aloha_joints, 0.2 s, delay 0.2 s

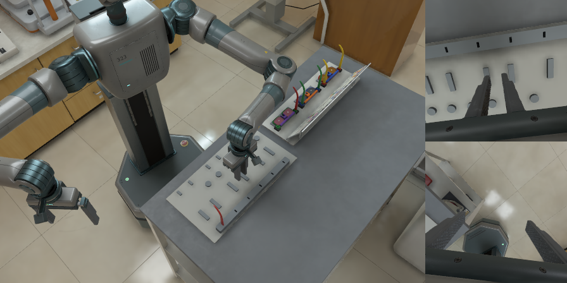R joints 112 73 -98 109 -79 100 -103, 503 -469 266, 0 0 -100, -64 -77 0, 128. L joints 74 26 -78 99 76 -96 80, 603 95 66, 0 0 -100, 17 -99 0, 24. Torso joints 738. Base. Camera 1179 -359 1316, -50 30 -81, 59 80 -7
[1.288, 0.457, -1.369, 1.720, 1.326, -1.681, 1.392, 0.19, 1.961, 1.279, -1.706, 1.911, -1.383, 1.754, -1.801, 1.00, 0.738, 0.000, 0.000, 0.000]

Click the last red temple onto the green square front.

[1.318, 0.185, -1.389, 1.467, 1.305, -1.668, 1.414, 0.19, 1.963, 1.278, -1.705, 1.911, -1.381, 1.756, -1.800, 1.00, 0.737, 0.000, 0.000, 0.000]
